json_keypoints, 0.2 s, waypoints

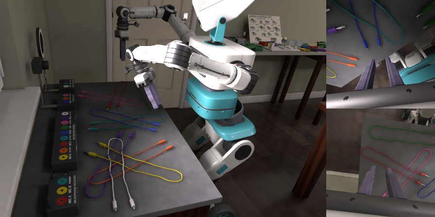R 419 -439 920, 0 0 -100, 0 100 0, 30. L 333 24 839, -39 27 -88, -57 -82 0, 30. Base. Camera 668 994 1370, -31 -82 -47, -95 31 9
{"right": {"points": [419.6, -439.1, 1040.4, 419.1, -463.8, 920.3, 419.1, -414.1, 920.4]}, "left": {"points": [379.8, -8.2, 944.4, 319.1, 3.4, 838.6, 347.6, 44.4, 838.5]}, "base": [0.0, 0.0, 0.000]}

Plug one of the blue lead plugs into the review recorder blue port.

{"right": {"points": [419.6, -439.0, 1040.6, 419.1, -463.7, 920.6, 419.1, -414.0, 920.7]}, "left": {"points": [379.8, -8.1, 939.6, 319.0, 3.5, 833.8, 347.4, 44.5, 833.7]}, "base": [0.1, -0.1, 0.000]}
